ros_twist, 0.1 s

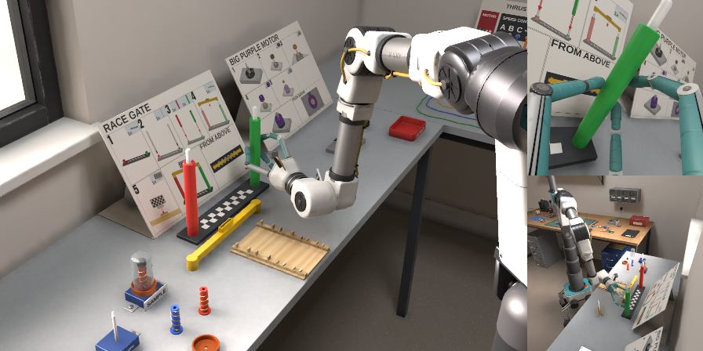R 168 -879 124, 16 -99 -2, -99 -16 0, 36, tips 0 -23 201, 21 14 200, -21 14 200. Base. Camera 631 589 957, -27 -82 -51, -95 31 1

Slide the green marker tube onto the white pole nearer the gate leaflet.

twist: {linear: {x: 0.000, y: 0.000, z: 0.000}, angular: {x: 0.00, y: 0.00, z: 0.00}}
gripper: {position: 0.039}
thumb: {thumb_x: 0.000, thumb_y: -0.010, thumb_z: 0.001}
index: {index_x: 0.000, index_y: 0.000, index_z: 0.000}
middle: {middle_x: 0.000, middle_y: 0.000, middle_z: 0.000}
cmd_vel: {linear: {x: 0.000, y: 0.000}, angular: {z: 0.00}}
